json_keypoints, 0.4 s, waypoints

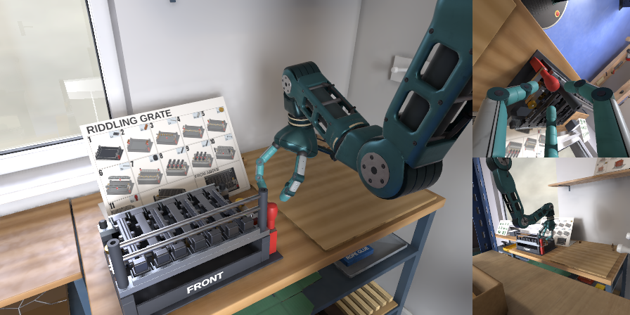R 369 129 163, -31 43 -85, -47 70 53, 50, tips 0 -33 152, 29 17 152, -29 17 152. Base. Camera -205 324 562, 87 -15 -46, -18 -98 -1
{"arm": {"points": [406.5, 77.4, 265.0, 385.3, 104.5, 144.8, 352.2, 153.6, 182.0], "thumb": [0.0, -33.3, 152.3], "index": [28.8, 16.6, 152.1], "middle": [-28.8, 16.6, 152.2]}, "base": [0.0, 0.0, 0.000]}

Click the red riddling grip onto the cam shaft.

{"arm": {"points": [442.5, 15.6, 297.1, 426.0, 42.9, 176.3, 391.2, 91.8, 212.3], "thumb": [0.0, -33.4, 152.3], "index": [28.8, 16.2, 152.0], "middle": [-29.0, 16.6, 152.2]}}
